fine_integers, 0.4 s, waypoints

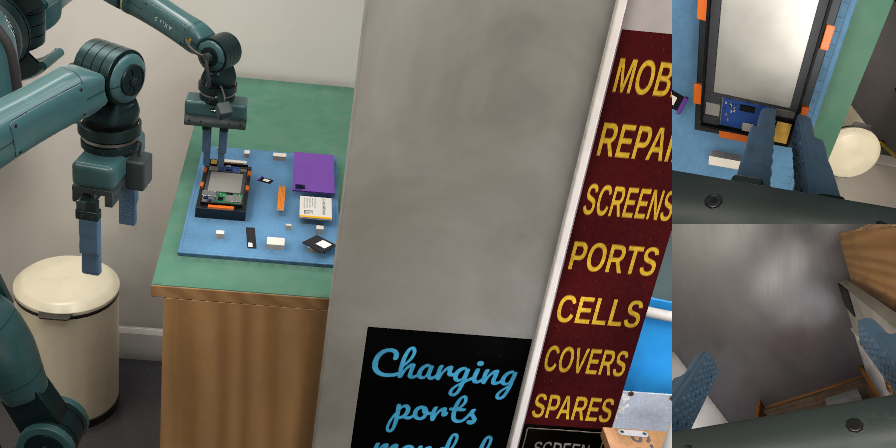R 362 -206 262, 0 0 -100, 0 100 0, 110. L 315 465 52, 0 -1 -100, -98 -17 0, 15. Base. Camera 729 -1193 880, -9 87 -48, 98 16 10
36235,-20554,26184,2,31413,11,11000,31451,46486,5207,24010,-20138,47,1497,0,0,0

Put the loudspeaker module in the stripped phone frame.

36231,-20553,26187,-1,31416,9,11000,31450,46301,4772,24037,-20099,74,957,3,-10,0
